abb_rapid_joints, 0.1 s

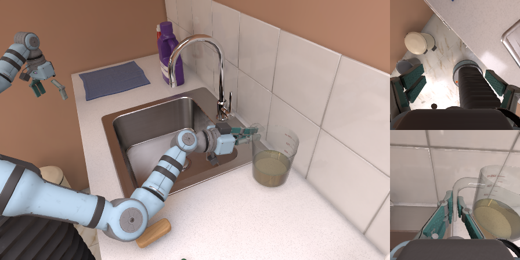R joints 21 41 80 -14 -47 53, 533 -612 1030, 68 -68 -28, -70 -71 4, 9. L joints 70 0 45 0 -115 0, 554 211 1031, 0 0 -100, 0 -100 0, 120. Torso joints 392. Camera -93 -702 1560, 71 32 -62, 36 -93 -7
T_ROB_R: MoveAbsJ [20.5,41.5,79.6,-14.4,-47.4,52.9], vmax, fine, tool0;
T_ROB_R: g_MoveTo 8.7;
T_ROB_L: MoveAbsJ [70.2,0.0,44.6,0.1,-114.9,0.1], vmax, fine, tool0;
T_ROB_L: g_MoveTo 120.0;
Set_torso [392.0];

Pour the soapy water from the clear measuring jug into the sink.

T_ROB_R: MoveAbsJ [12.6,43.7,91.6,-8.5,-47.8,50.0], vmax, fine, tool0;
T_ROB_R: g_MoveTo 0.3;
T_ROB_L: MoveAbsJ [69.9,0.1,45.2,0.1,-115.1,0.0], vmax, fine, tool0;
